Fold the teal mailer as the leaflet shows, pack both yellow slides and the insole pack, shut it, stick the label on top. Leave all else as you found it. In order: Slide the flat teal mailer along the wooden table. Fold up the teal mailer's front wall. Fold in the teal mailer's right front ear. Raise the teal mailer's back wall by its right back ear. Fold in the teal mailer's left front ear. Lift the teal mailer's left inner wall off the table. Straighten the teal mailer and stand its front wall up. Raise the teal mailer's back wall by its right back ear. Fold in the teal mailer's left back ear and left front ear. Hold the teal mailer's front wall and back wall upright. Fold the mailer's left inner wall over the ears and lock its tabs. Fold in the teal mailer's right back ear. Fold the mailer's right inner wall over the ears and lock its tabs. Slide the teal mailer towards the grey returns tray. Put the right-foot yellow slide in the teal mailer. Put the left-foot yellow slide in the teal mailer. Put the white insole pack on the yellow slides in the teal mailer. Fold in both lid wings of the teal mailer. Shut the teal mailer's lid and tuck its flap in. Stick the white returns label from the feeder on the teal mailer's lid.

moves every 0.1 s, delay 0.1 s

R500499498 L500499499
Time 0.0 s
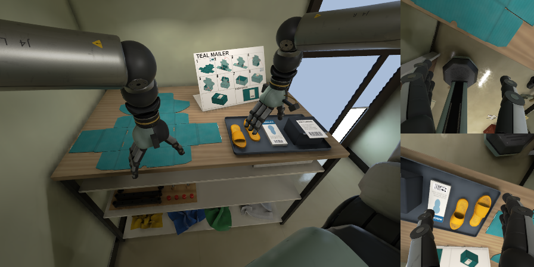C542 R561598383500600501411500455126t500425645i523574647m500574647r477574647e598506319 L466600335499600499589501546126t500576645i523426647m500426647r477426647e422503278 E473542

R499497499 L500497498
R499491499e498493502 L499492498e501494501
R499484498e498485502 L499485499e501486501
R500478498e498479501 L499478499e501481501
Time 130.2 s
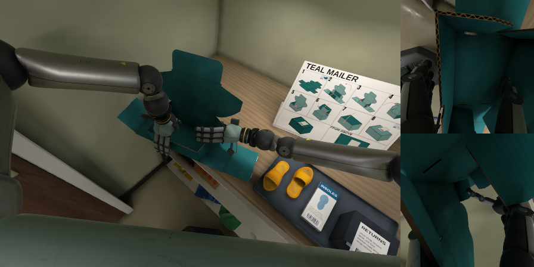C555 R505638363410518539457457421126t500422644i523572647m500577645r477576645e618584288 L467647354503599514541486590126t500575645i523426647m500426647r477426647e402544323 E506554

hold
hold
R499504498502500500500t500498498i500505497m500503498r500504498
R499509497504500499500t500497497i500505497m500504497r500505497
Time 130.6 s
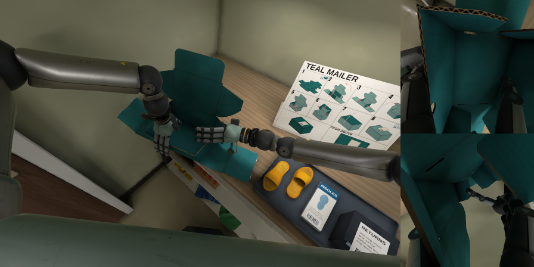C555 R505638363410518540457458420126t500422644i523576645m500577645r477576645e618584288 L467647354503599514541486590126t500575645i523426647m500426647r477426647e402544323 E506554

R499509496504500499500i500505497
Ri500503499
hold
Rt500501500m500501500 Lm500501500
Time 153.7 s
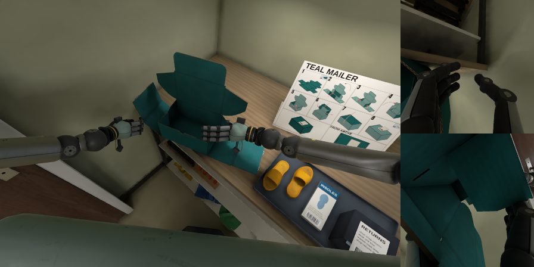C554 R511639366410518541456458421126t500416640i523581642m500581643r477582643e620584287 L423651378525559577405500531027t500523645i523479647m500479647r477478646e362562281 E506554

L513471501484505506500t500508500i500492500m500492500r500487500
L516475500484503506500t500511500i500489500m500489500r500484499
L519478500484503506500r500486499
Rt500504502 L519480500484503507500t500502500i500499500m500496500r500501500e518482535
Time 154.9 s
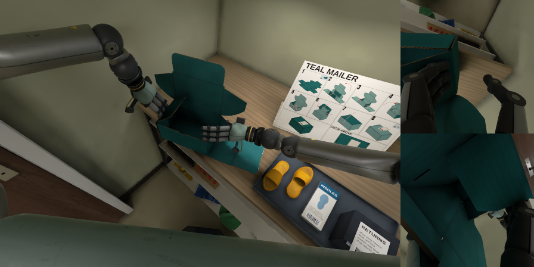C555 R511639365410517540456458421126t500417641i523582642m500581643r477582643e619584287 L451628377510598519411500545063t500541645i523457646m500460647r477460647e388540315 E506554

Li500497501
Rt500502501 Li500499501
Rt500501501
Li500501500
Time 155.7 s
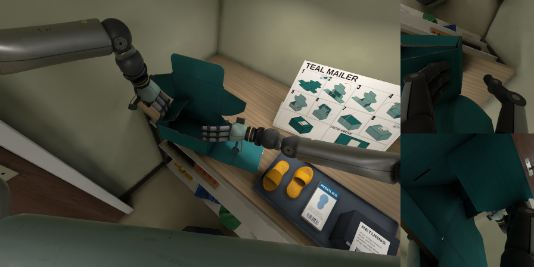C555 R511639365410517540456458421126t500417641i523582642m500581643r477582643e619584287 L452627377508598516411500546064t500542645i523458646m500460647r477460647e393539318 E506554

hold
Li500501501
hold
L505501501497499498500
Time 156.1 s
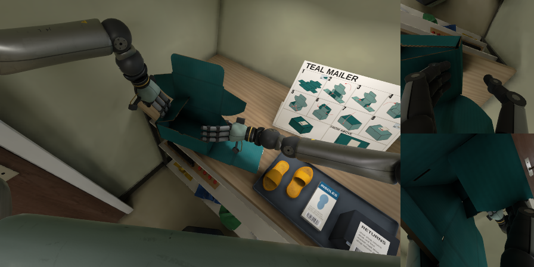C555 R511639365410517540456458421126t500417641i523582642m500581643r477582643e619584287 L452627377508598516411500546064t500542645i523460647m500460647r477460647e393539318 E506554

L516503505491498494500
L524505508488498492500i500499500
L525509507489498491500
Rt500503501 L520514503492499491500i500498500
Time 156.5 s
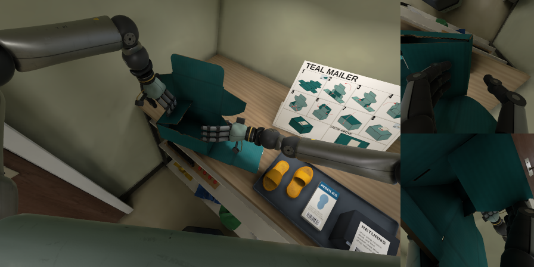C555 R511639365410517540456458421126t500417641i523582642m500581643r477582643e619584287 L459629379517599503411514543064t500542645i523462647m500460647r477460647e399541322 E506554

L514519499495500492500
L508518497497500494500i500498500
L504509498i500498500
hold
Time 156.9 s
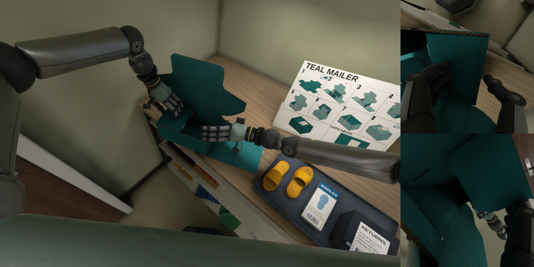C555 R511639365410517540456458421126t500418641i523582642m500581643r477582643e619584286 L465636378527596495412526541064t500542645i523460647m500460647r477460647e403546324 E506554

Rt500501501 L500500500
hold
Rt500500501
hold
Rt500501501
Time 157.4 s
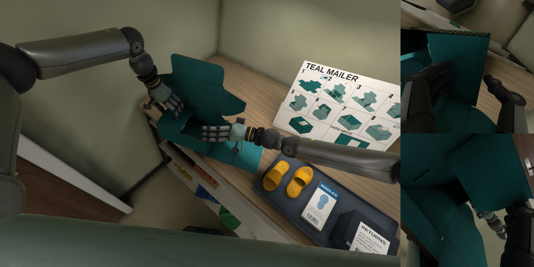C555 R511639365410517540456458421126t500417641i523582642m500581643r477582643e619584287 L465636378527596496413526541064t500542645i523459647m500460647r477460647e403547324 E506554

L499499500
Rt500503501 Li500501500
hold
Rt500503501
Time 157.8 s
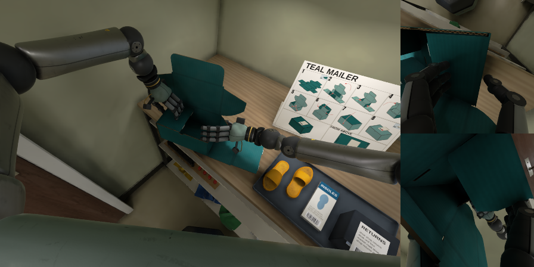C555 R511639365410517540456458421126t500416641i523582642m500581643r477582643e619584287 L465636379527596496413526541064t500542645i523459647m500460647r477460647e403547324 E506554

L499502499t500499500m500501500r500501500e502498501
L500510499502499500500t500497500
L501518499504499500500t500493500i500503500m500503500r500503500
L500522499504499502500t500486498i500508499m500507499r500507499
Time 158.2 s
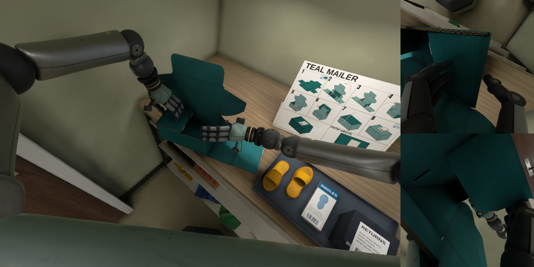C555 R511639365410517540456458421126t500417641i523582642m500581643r477582643e619584287 L465639379527596498412525541062t500540645i523459647m500461647r477461647e402547324 E506554

L499521500504500504500t500486497m500508499r500508499
L499520501503500507500t500491499i500507500
L499518501503500510500i500506500m500505500r500505500
L499517500502500509500t500494500i500506500m500505500r500504500
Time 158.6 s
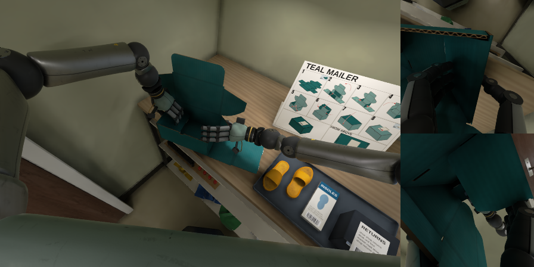C555 R511639365410517540456458421126t500417641i523582642m500581643r477582643e619584287 L465647379519598503410517541046t500531644i523466646m500468646r477468646e404551325 E506554

L498515500501500507500t500493499i500506500m500506500r500505500
L497513500501500505500t500492499i500506500m500506500r500505500
L497513500501501505500t500491499i500506500m500506500r500505500
L497513500501501504500t500491498i500506499m500506499r500506499
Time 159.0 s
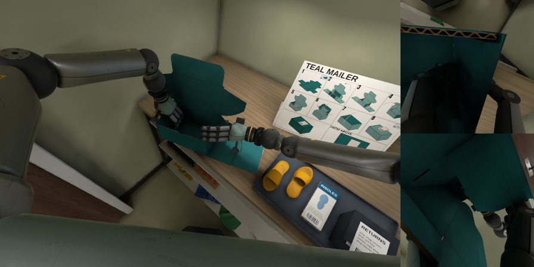C555 R511639365410517540456458421126t500417641i523582642m500581643r477582643e619584287 L464653380510599505409507542036t500526643i523472646m500473646r477473646e409552327 E506554

L498511501501500503500t500490498i500506499m500507499r500506499
Ri500488506 L498507501t500490498i500506499m500507499r500506499
Rt500501501 L497504500499500499500i500506499m500507499r500506499
Rt500501501 L497503501498500497500t500490497i500507499m500508499
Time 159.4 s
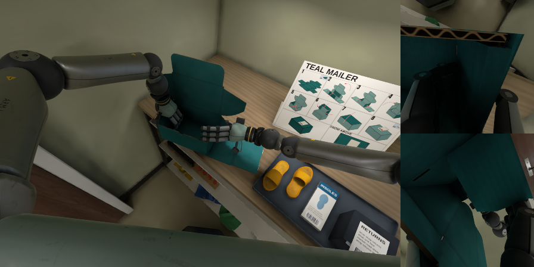C554 R511639365410517540456458421126t500417641i523582642m500581643r477582643e619584287 L463656381506600505409503542028t500522643i523475645m500476645r477477645e411554328 E506554

Rt500501500 L497503501498500496500t500489497i500508499r500507499
R499511497 L497503501499500496500t500488497i500508499m500509499r500508499
L497502501499500496500
Ri500488505 L497502501498500497500t500488497i500510498m500511498r500510498
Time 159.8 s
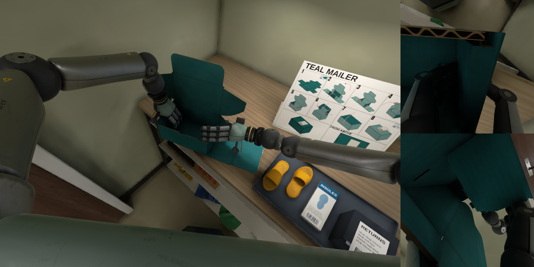C554 R511639365410517540456458421126t500417640i523582642m500581643r477582643e619584287 L462656381512599503410509542026t500520643i523476646m500477646r477477646e409554328 E506554

L496502501498500497500t500486496i500511497m500512497r500511497
L497501501498500496500t500486495i500512497m500513496r500512497
Ri500488505 L497501501498500496500t500486495i500512497m500513496r500512496
L498500501498500496500t500486495i500511497m500512496r500512496
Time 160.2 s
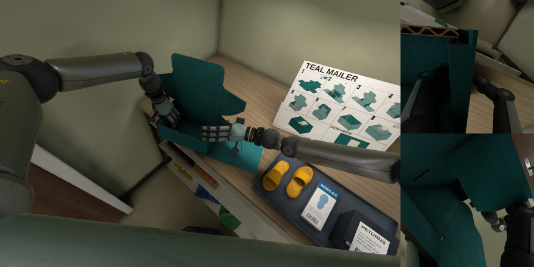C555 R510639365410517540457458421126t500417640i523582642m500581643r477582643e619584287 L461656381517599500411515542017t500516642i523480646m500481646r477481646e408555327 E506554

L498499500498500496500t500486495i500510497m500511497r500511497
Rt500500501 Lt500485494i500509497m500510497r500510497
L501499499500500499500t500486494i500507498m500507498r500507498
Lt500486495m500506499r500507498
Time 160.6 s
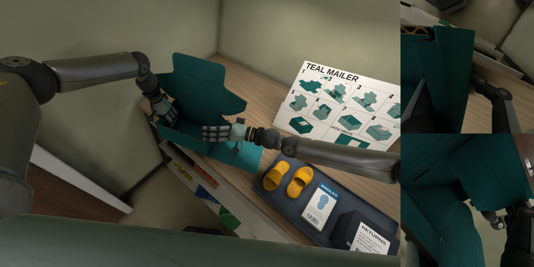C555 R511639365410517540456458421126t500416640i523582642m500581643r477582643e619584286 L461656381520598498411519542005t500511641i523488643m500489644r477489644e407556326 E506554

Rt500502502 Li500506499
Rt500503502 Lm500507498
Rt500504502 Lt500485493i500507497m500508497r500509497
L503499498501500502500t500492497i500504499m500504499r500505499
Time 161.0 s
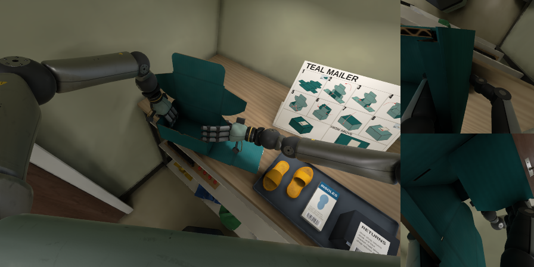C555 R511639365410517540456458421126t500415640i523582642m500581643r477582643e619584286 L461656381520598499411519541004t500511642i523489644m500489645r477489644e407556326 E506554

Rt500504502 L504500497503500506500t500499500i500500499m500501500r500501500
L506501497505500509500t500501500i500499500m500499500r500499500
Rt500503502 L507502496505500511500i500498500e518495508
L506502496503500509500t500496499i500499501e517496506
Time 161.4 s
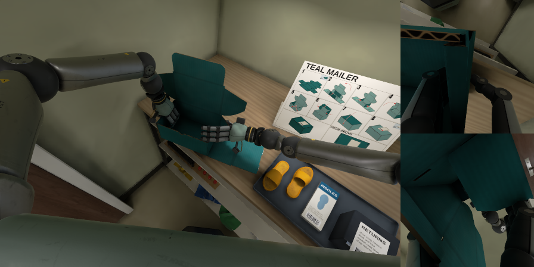C555 R511639365410517540456458421126t500416640i523582642m500581643r477582643e619584287 L461656381510599504409508542008t500514643i523489644m500489645r477489645e409555327 E506554

Rt500504502 L504501497501500502500t500486495i500504500m500505499r500505499e507500504
L502501498499500496500t500477490i500509498m500509497r500509497e498501500
L502500498497501494500m500509497e497504499
L503500498497501494500r500507498
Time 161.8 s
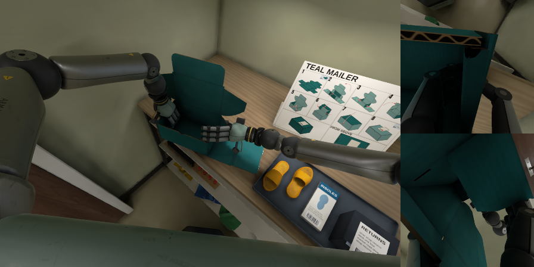C555 R511639365410517541456458421126t500418641i523582642m500581643r477582643e619584286 L461656381508600505409505541004t500513643i523491644m500491644r477491644e411553327 E506554

L503500498497501495500
Rt500502501 L503499498497500494500m500508497r500508497
Ri500487506 L503499498497500494500i500507497
L503499498498501494500
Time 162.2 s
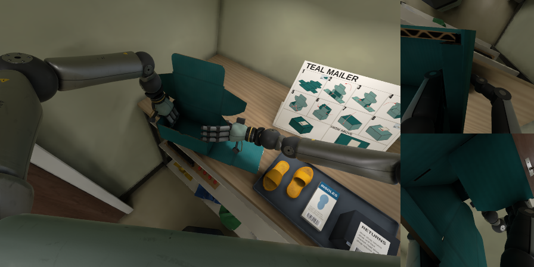C555 R511639365410517541456458421126t500418641i523582642m500581643r477582643e619584286 L461656381515599501410513541004t500512643i523491645m500491645r477491645e408554326 E506554

L503498498498501494500
L503498498498500495500
L504498498498500497500
Rt500501501 L504498498
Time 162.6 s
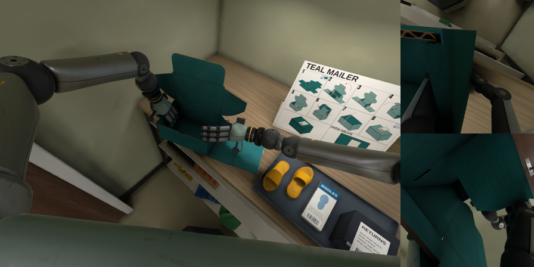C555 R511639365410517541456458421126t500418641i523582642m500581643r477582643e619584286 L461656381521598499411520541004t500512643i523491645m500490645r477490645e407555325 E506554

Rt500501501
Rt500501501
R499508496t500502501
R500502497
R505497496t500503501
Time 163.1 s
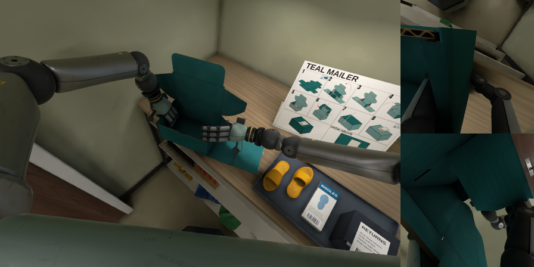C555 R511638365410518541456458421126t500416641i523581643m500581643r477582643e620584286 L461656381522598498411520541004t500512643i523491645m500490645r477490645e407555325 E506554

R515493494
R527492491i500492503 Lt500482491r500510495
R538493488t500500499i500497501 Lt500483492i500509496m500511495r500511495
R542492485t500497498i500508496m500502499r500501499
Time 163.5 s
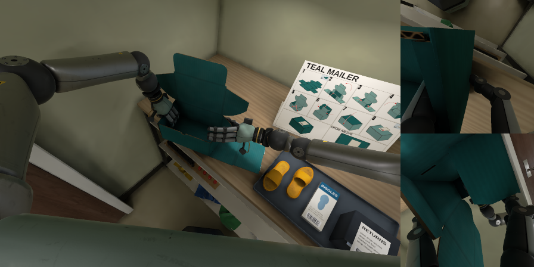C555 R519636362411518541455461420126t500419642i523570647m500581643r477582643e624581282 L462655380522598498411521541004t500511643i523489645m500489645r477489645e407555325 E506554

R542488483t500493496i500515492m500505496r500505496
R540485483t500490494i500518490m500509494r500508494e520480475
R539484483t500488492i500517489m500511492r500511492
R531486486t500489492i500513492m500511493r500510493
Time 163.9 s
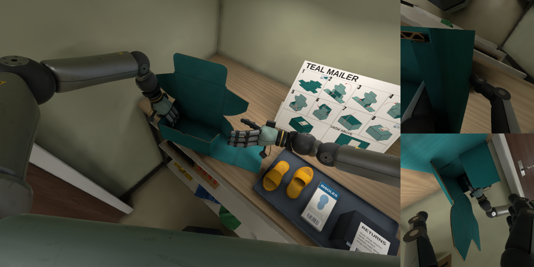C555 R537631355411518541455462419126t500413638i523584640m500587639r477587639e634574270 L462655380522598498411521541004t500511643i523489645m500489645r477490645e406555325 E506554

R515492492
Rt500496496
Ri500502499m500501499r500502499
L499500499
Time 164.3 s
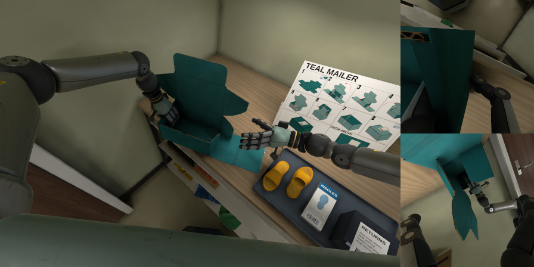C555 R544628352411517541455462419126t500404631i523594634m500595633r477594633e637569264 L462655380522598498411521541004t500511643i523489645m500489645r477490645e406555326 E506554

hold
hold
hold
B500501499
B499502498
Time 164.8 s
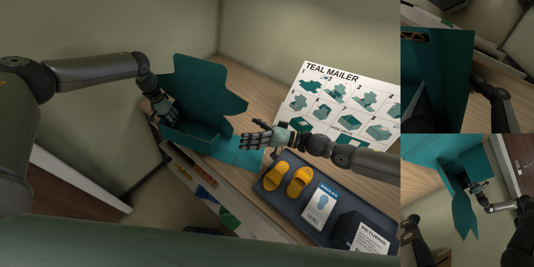C555 R543628352411517541455462419126t500404630i523595633m500595633r477596633e637569264 L462655380522598498411521541004t500511643i523489645m500489645r477490645e406555325 E506554

L498499499500499500500t500484492i500510495 B499504496
R499499498 B498504495
L498499498500499499500 B498505494
L498499498500498499500 B498506494
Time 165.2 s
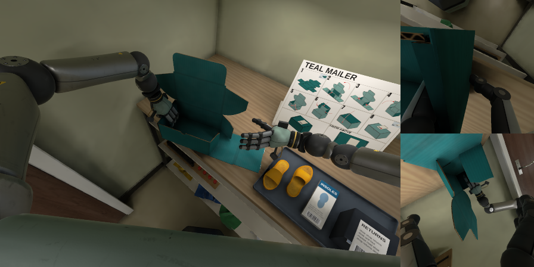C555 R544628352411517541455462419126t500404630i523595633m500595633r477596633e638569264 L462655380522598498411521540004t500511643i523489645m500489645r477490645e406555325 E506554

L498499499 B498507493
L497500499500499500500 B497507492
L498500499500498500500 B497508491
L498499498500498500500 B497509490
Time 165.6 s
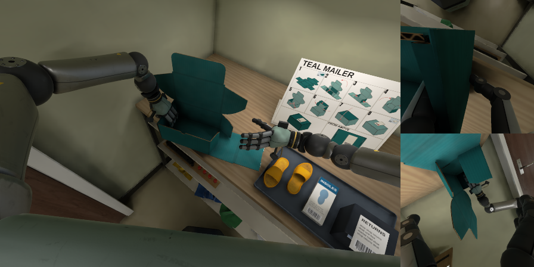C555 R544628352411517541455462419126t500404630i523595633m500595633r477596633e638569264 L461656380522598499410521538004t500511643i523489645m500489645r477490645e405556324 E506554

L498499498500498500500 B497510489
L497499499500497500500 B496511488
L496499499500497499500 B496512487
L496499498500498499500t500485493r500512495 B496512487
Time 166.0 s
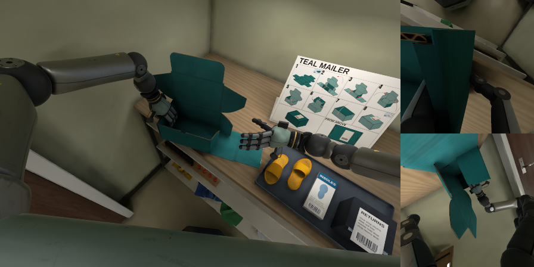C555 R543628352411517541455462419126t500404630i523595633m500595633r477596633e638569265 L460656380522598499408521534004t500511643i523489645m500490645r477490645e404556324 E506554

L496499498500497500500 B496512486
L497499498500497500500 B495513485
L497499498500497500500 B495514485
L496499498500497500500 B495514484
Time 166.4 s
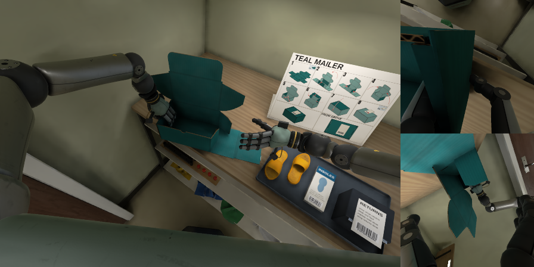C555 R543628352411517541455462419126t500404630i523595633m500595633r477596633e638569265 L459655380522598500407521531004t500511643i523489645m500490645r477490645e403556323 E506554

L496499498500497500500 B495515483
L496499498500497499500 B495515483
L496499498500496499500 B495515483
L496499498500496500500 B495516483
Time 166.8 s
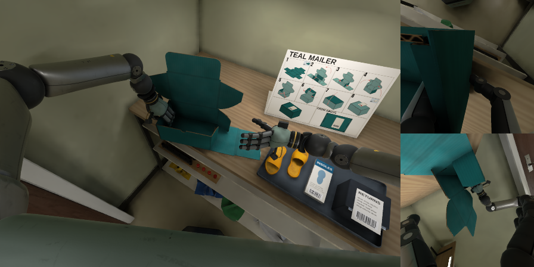C555 R544628352411517541455462419126t500404630i523595633m500595633r477596633e638569265 L457656379522597501406521526004t500511643i523489645m500490645r477490645e401556322 E506554

L497499498500497500500 B495516482
L496499498500496500500 B495516482
L496499498500496500500 B494516482
L496499498500496500500 B494517482
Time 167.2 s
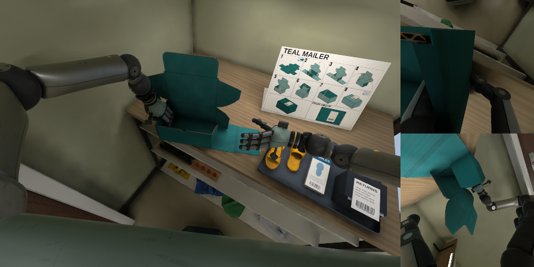C555 R544628352411517541455462419126t500404630i523595633m500595633r477596633e638569265 L456655379522598503404521521004t500511643i523489645m500490645r477490645e400557321 E506554

L496499498500497499500m500512494r500512494 B494517481
L496499498500497499500 B495516482
L496499498500496500500 B495516482
L497499498500496500500 B495516482
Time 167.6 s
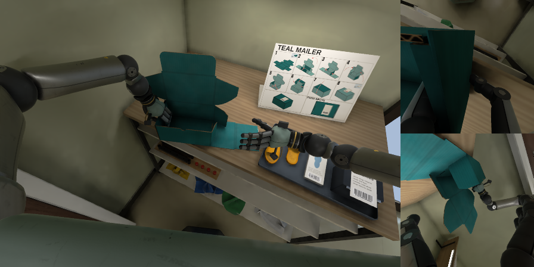C555 R544628352411517541455462419126t500404630i523595633m500595633r477596633e638570265 L455655379522597504404521516004t500511643i523489645m500490645r477490645e398557320 E506554

L497499497500496500500 B494516482
L496499497500496500500 B494516482
L496499497500497499500 B495516483
L497499497500497499500 B495515483
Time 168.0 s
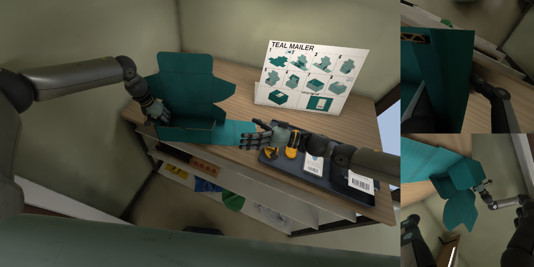C555 R544628352411517541455462419126t500404630i523595633m500595633r477596633e638570265 L453655378521598505403521510004t500511643i523489645m500490645r477490645e396557319 E506554

L497499498500497500500 B495515483
L497499498500497500500 B495515484
L497499498500497500500t500486493 B495514485
L496499497500497500500 B495513485
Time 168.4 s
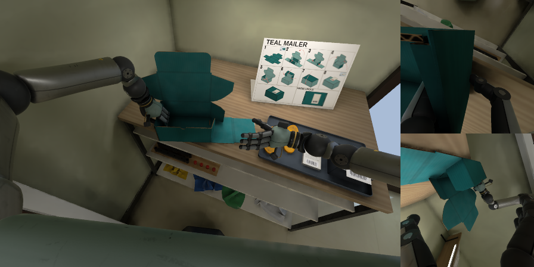C555 R544628352411517541455462419126t500404630i523595633m500595633r477596633e638570265 L452656377521598506402521505004t500511643i523489645m500490645r477490645e394558318 E506554

L497499497501497500500 B496513486
L498499498500497499500 B496513486
L498499498500497499500 B496512487
L497499498 B496511488
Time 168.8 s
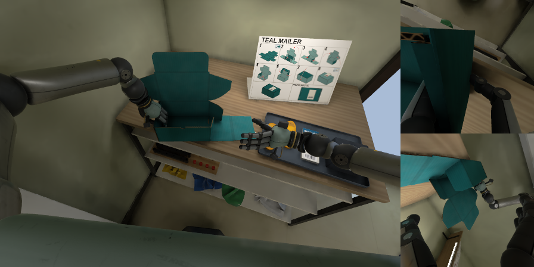C555 R544628352411517541455462419126t500404630i523595633m500595633r477596633e638570265 L451656377521597507402521501004t500512643i523490645m500490645r477490645e393558317 E506554

L498499498500498500500e501497501 B497510489
L498498498500498500500 B497509489
L499498498500498500500 B497508490
L498499498500498500500 B497508491
